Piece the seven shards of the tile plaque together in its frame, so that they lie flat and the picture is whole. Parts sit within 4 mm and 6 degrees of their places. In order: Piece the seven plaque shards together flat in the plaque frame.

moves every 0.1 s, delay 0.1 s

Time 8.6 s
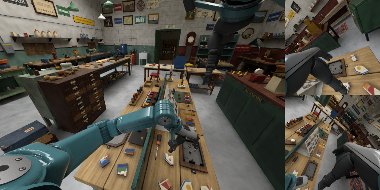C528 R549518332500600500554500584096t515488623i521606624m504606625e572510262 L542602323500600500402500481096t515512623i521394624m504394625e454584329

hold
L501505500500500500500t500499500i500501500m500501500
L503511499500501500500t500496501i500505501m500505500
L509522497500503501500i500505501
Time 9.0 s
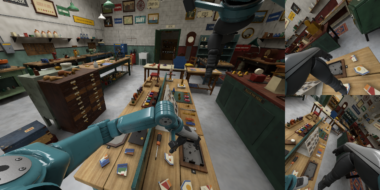C528 R549518332500600500554500584096t515488623i521606624m504606625e572510262 L543603323500600500402500482096t515511623i521395625m504394625e454585329

L516531494500505500500t500495501i500505501m500505500
L526537491500508500500t500495501m500501500
L534539489500510500500t500489502i500506501m500502500
L541541487501511500500t500498500i500501500m500501500
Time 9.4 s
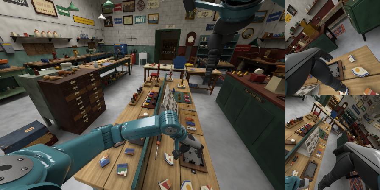C528 R549518332500600500554500584096t515488623i521606624m504606625e572510262 L550614321500600500401499489091t515506624i521401626m504399625e458589326

L544543486501512499500t500494501i500504501m500503500
L542544486500513499500t500504499i500498499m500501500
L538544487500512499500
L530543490500509499500i500497499
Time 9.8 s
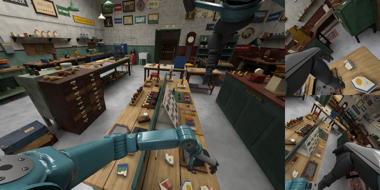C528 R549518332500600500554500584096t515488623i521606624m504606625e572510262 L569635315499600500400499509084t515502625i521404626m504401625e476593317

L522541493500506499500
L512531496500503500500
L506519498
L502508499
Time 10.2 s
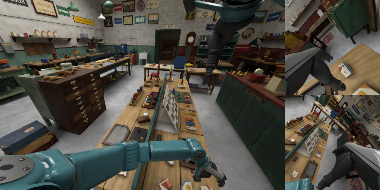C528 R549518332500600500554500584096t515488623i521606624m504606625e572510262 L577649312499600500401499517088t515505624i521401625m504401625e483594311

hold
hold
hold
hold
L500502499t500495500i500506500m500505500
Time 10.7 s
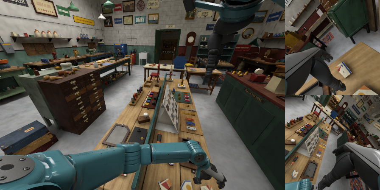C528 R549518332500600500554500584096t515488623i521606624m504606625e572510262 L577651312499600500401499516089t515505624i521401625m504401625e483594310

L501505496500500499500
L501511493i500506500m500505500
L501516492t500496500i500505500m500505500
L501519492t500495500i500506500m500505500
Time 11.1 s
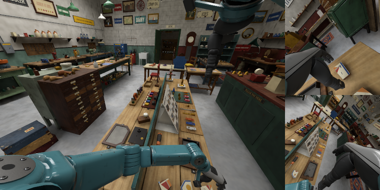C528 R549518332500600500554500584096t515488623i521606624m504606625e572510262 L577655310500600500401500516077t515499625i521408625m504407625e484596308

L501517494i500506500m500505500
L500513497t500496500i500506500m500505500
L500508499t500496500i500506500m500505500
Lt500496500i500505500m500505500
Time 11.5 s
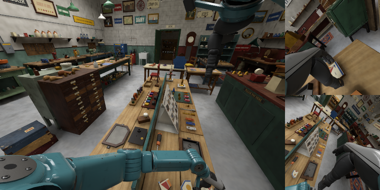C528 R549518332500600500554500584096t515488623i521606624m504606625e572510262 L578660308500600500401500516065t515494625i521416625m504413625e485597306

Lt500496500i500505500m500505500
L500500500t500496500i500505500m500505500
Lt500496500i500505500m500505500
Lt500496500i500505500m500505500
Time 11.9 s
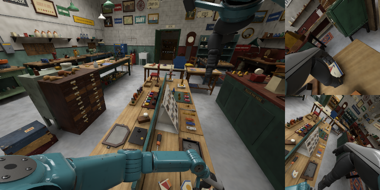C528 R549518332500600500554500584096t515488623i521606624m504606625e572510262 L578661308500600500401500516056t515491624i521421625m504419625e485597305

Lt500501500i500499500m500505500
Lt500499500i501500500m499500500
Lt500494500i500503500m500501500
Lt500488499i500507499m500502499
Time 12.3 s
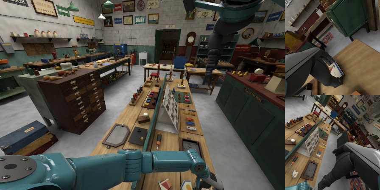C528 R549518332500600500554500584096t515488623i521606624m504606625e572510262 L578661308500600500401500516053t515490624i521422625m504421625e485597305

Lt500485499i499509499m500504499
hold
Lt501486499i500510499m500506499
hold
L499498501
L497494502500499500500
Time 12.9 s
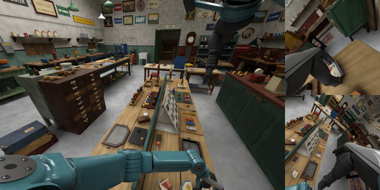C528 R549518332500600500554500584096t515488623i521606624m504606625e572510262 L578660308500600500401500516052t515489625i522423625m504422625e485597306

L491487507500497500500
L481478514500494500500
L468471522500489500500
L457468530500485500500
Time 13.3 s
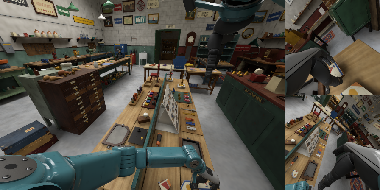C528 R549518332500600500554500584096t515488623i521606624m504606625e572510262 L572654312500600500401500510052t515489625i522423626m504422625e479598309

L449468535500483500500
L445468538500482501500
L443468539500481501500t501485498m500502499
L443468540500481501500
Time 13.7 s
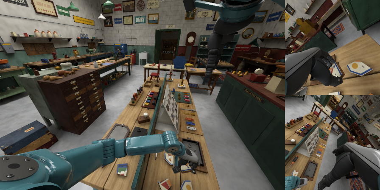C528 R549518332500600500554500584096t515488623i521606624m504606625e572510262 L551640327500600501401501485050t515489625i522423626m504425625e458598318

L443471540499481500500e449484513
L443474539499481500500
L443481539500481501500
L444491539500481501500t501487499i499511498m500502500
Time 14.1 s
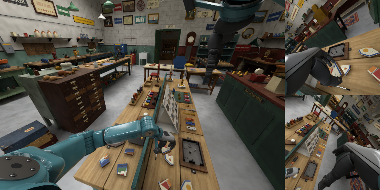C528 R549518332500600500554500584096t515488623i521606624m504606625e572510262 L527628343501600500409501458050t515488624i522422626m504424624e436592322

L444498539500481501500
L443500539500482500500
L443500540500482500500
L443501540500481500500
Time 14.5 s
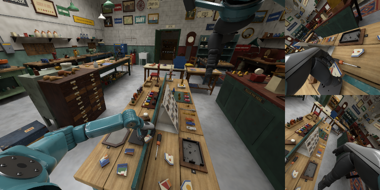C528 R549518332500600500554500584096t515488623i521606624m504606625e572510262 L502627359500600500424500435050t515488624i522422626m504424624e417586321

L444508539500481501500
L444520539500481501500
L445531538500481500500
L446537537500482500500
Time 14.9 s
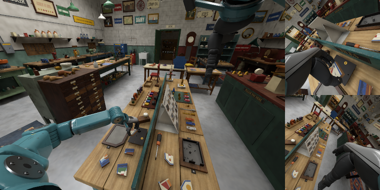C528 R549518332500600500554500584096t515488623i521606624m504606625e572510262 L479632376500600500444500417050t515488624i522422626m504424624e405579317

L453540532501484501500
L463541526501488501500
L475535517500492500500
L487523509500495500500
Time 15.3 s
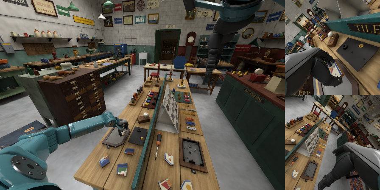C528 R549518332500600500554500584096t515488623i521606624m504606625e572510262 L460649388500600500463500407050t515488624i522422626m504424624e403581314

L495512503
hold
hold
hold
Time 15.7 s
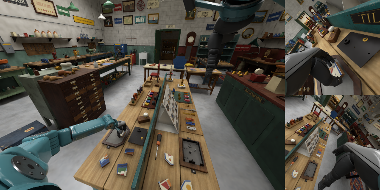C528 R549518332500600500554500584096t515488623i521606624m504606625e572510262 L458653390500600500466500406050t515488624i522422626m504424624e405584313

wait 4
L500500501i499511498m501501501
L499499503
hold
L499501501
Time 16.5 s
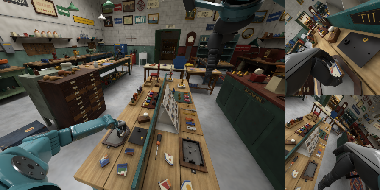C528 R549518332500600500554500584096t515488623i521606624m504606625e572510262 L458653390500600500465500406050t515488624i522422625m504424625e405584314

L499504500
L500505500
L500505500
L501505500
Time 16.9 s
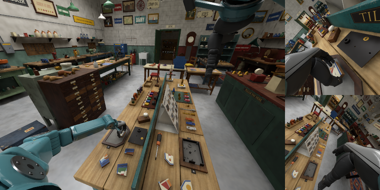C528 R549518332500600500554500584096t515488623i521606624m504606625e572510262 L458655391500600500465500406050t515488624i521422625m505424625e406585314

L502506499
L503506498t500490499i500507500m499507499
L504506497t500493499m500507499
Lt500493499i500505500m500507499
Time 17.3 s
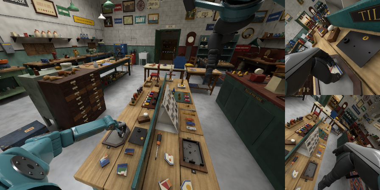C528 R549518332500600500554500584096t515488623i521606624m504606625e572510263 L458656391500600501466501406030t516475623i521434624m504426625e407586314

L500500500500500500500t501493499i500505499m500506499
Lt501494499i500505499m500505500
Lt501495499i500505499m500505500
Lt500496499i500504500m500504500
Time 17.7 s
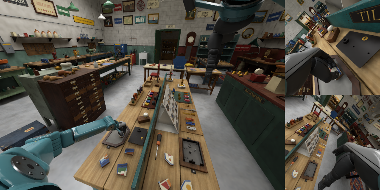C528 R549518332500600500554500584096t515488623i521606624m504606625e572510262 L459656390500600501466501406015t516467622i521440623m504435624e407586313

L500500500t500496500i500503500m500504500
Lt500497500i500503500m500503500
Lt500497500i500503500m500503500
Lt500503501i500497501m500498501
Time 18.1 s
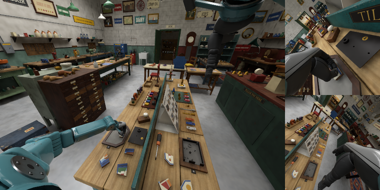C528 R549518332500600500554500584096t515488623i521606624m504606625e572510262 L459656391500600501466501406005t516462622i521445623m504440624e407586313

L500500500499500500500t499520504i500479504m500484503
L500498500t499534504i500461503m500471503
L499497500t499538501i500466502m500468501
L499493500i500469497m500474499
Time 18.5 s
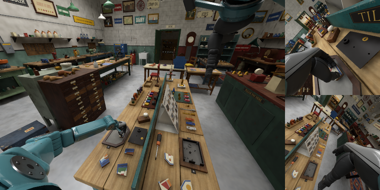C528 R549518332500600500554500584096t515488623i521606624m504606625e572510263 L459655391500600500465500406050t515485626i521419628m504421627e407585314

L500486500i500486497m500482497
L501484500i500494499m500493499
L500488500i500501501m500499500
L500494500
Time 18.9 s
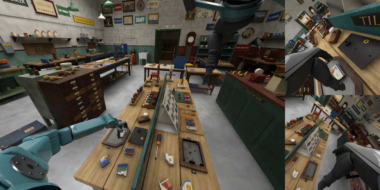C528 R549518332500600500554500584096t515488623i521606624m504606625e572510262 L459651391500600500466500406090t515504624i521399625m504399625e405583314

Li500502500
hold
hold
hold
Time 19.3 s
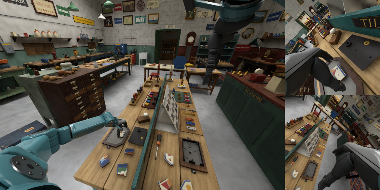C528 R549518332500600500554500584096t515488623i521606624m504606625e572510262 L459649390500600500466500406088t515505624i521402626m504401626e405583314

L495499503500499500500
L490498506500497500500
L488497508500496500500
L489497507500497500500
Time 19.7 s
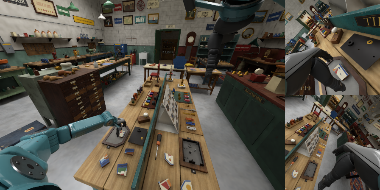C528 R549518332500600500554500584096t515488623i521606624m504606625e572510262 L456649392500600500468500405088t515505624i521402625m504401626e404582314

L493498505
L497499502500499500500
hold
hold
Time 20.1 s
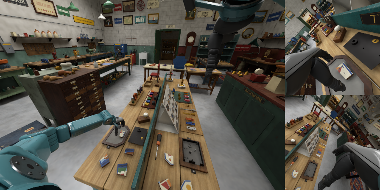C528 R549518332500600500554500584096t515488623i521606624m504606625e572510262 L454648394500600500471500404088t515505624i521402625m504401626e404581314

hold
L501501500t500494500i500505500m500504500
L502501500
L504502499t500494500i500505500m500504500
L506505499t500496500i500504500m500504500
L507511499m500505500
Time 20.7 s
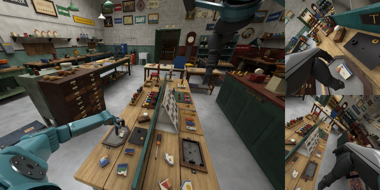C528 R549518332500600500554500584096t515488623i521606624m504606625e572510262 L455648394500600500470500404078t515499624i521407625m504405626e404582315

L507517500i500501500m500500499
L505519500t500494500i500503500m500500499
L503518500t500499500i500501500m500502500
L501513500
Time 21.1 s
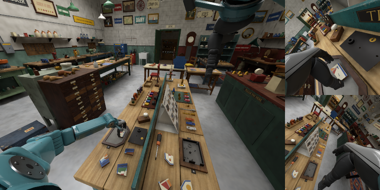C528 R549518332500600500554500584096t515488623i521606624m504606625e572510262 L457654393500600499470500404073t515496624i521410625m504407625e408586314

L501508499
L500504500
hold
L500500500
